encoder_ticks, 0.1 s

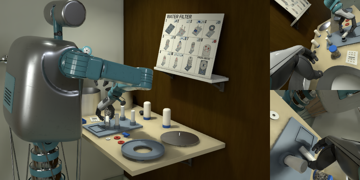R joints 85 6 -105 89 98 -42 -87, 388 119 68, 36 32 -88, -86 49 -17, 38, tips 15 20 124, 24 73 126, 6 73 125. L joints 42 72 -27 95 99 -69 -40, 490 399 192, -1 0 -100, -64 77 0, 36, tips 15 -21 125, 24 -73 125, 6 -73 126. Torso joints 253. Base. Camera -384 -1378 618, 52 82 -23, 84 -54 1
3019,2120,857,3066,3158,1565,1060,38,15,20,124,24,73,126,6,73,125,2530,2869,1744,3129,3170,1262,1596,36,15,-21,125,24,-73,125,6,-73,126,253,0,0,2048

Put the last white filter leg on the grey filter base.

2991,2115,851,3038,3150,1573,1036,38,15,21,124,24,74,126,6,73,125,2531,2869,1744,3129,3170,1262,1596,36,15,-21,125,24,-72,125,6,-73,126,253,0,0,2048
